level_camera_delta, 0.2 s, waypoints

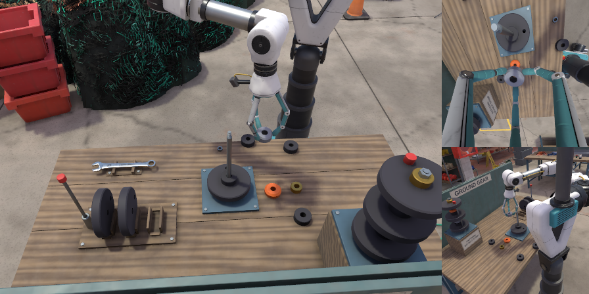R 119 702 718, 5 99 -9, 62 4 78, 43, tips 0 -29 198, 20 12 199, -27 16 199. Base. Camera 971, -1 73 68, 100 1 0

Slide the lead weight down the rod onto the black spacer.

R442460493490463494485t500520495i473485489m528482490 B500500500
